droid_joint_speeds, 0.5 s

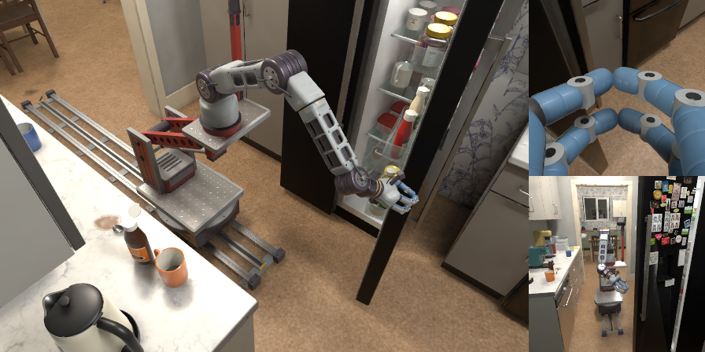R joints 10 55 77 -96 -48 149, 1081 49 974, 56 66 -50, 76 -65 1, 0, tips 18 -10 143, 18 4 144, -18 7 143, -18 -7 143. Torso joints 429. Base. Camera 1224 -867 1897, -44 54 -71, 77 64 0

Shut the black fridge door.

[0.00, 0.00, 0.00, 0.00, 0.00, 0.00, 1.00, 0.000, 0.060, -0.037, 0.000, -0.078, -0.062, 0.000, -0.079, -0.060, 0.000, 0.080, -0.060, 0.000, 0.059, 0.000, 0.000]
